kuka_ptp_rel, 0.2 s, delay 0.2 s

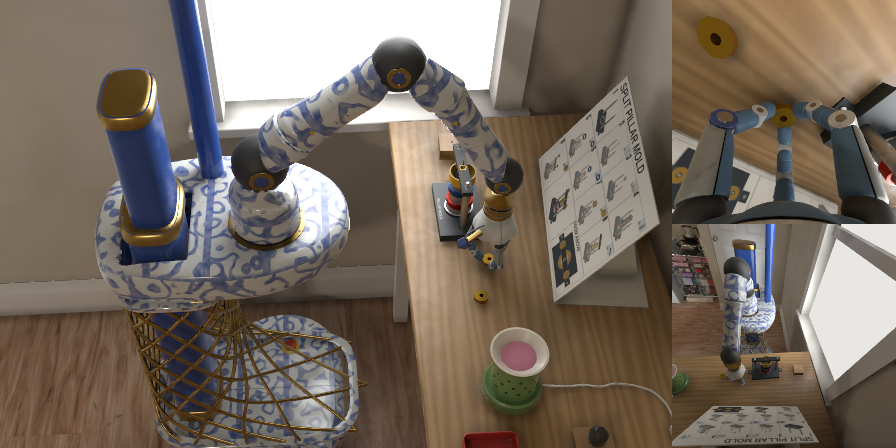R joints -3 44 -10 103 12 35 -109, 526 -35 23, 0 0 -100, -10 99 0, 23, tips 0 -19 146, 17 10 146, -16 10 146. Torso joints 524. Base. Camera 179 -1242 1537, 1 66 -75, 100 -4 -2

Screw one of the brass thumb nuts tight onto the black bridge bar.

PTP_REL {A1 -0.28, A2 -5.51, A3 -0.52, A4 0.25, A5 -1.36, A6 4.41, A7 0.89}
GRIP(8.2)
